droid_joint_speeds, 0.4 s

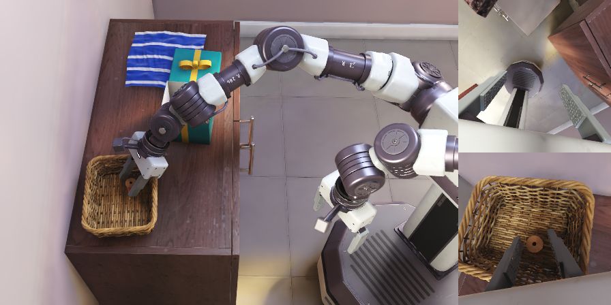R joints -64 144 33 59 -31 18 -49, 753 -442 845, 58 -4 -82, -7 -100 0, 48. L joints 154 -7 -134 95 -27 58 -159, 444 -44 985, 0 0 -100, 0 -100 0, 104. Torso joints 529. Camera 883 216 1975, -30 -45 -84, -84 54 1

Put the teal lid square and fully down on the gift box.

[0.12, 0.03, -0.04, -0.01, -0.09, 0.09, -0.01, 0.54, 0.00, 0.00, 0.00, 0.00, 0.00, 0.00, 0.00, 0.00, 0.000]
